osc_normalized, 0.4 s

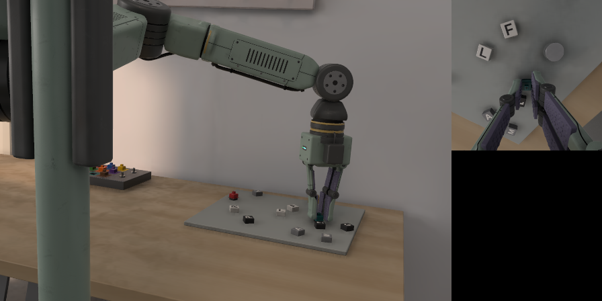R 710 -279 754, 0 0 -100, 54 -84 0, 14. Base. Camera -241 -390 1027, 94 30 -18, 32 -95 6

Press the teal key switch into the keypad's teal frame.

[0.000, 0.021, 0.127, 0.000, 0.000, 0.007, 1.00, 0.000, 0.000, 0.000]
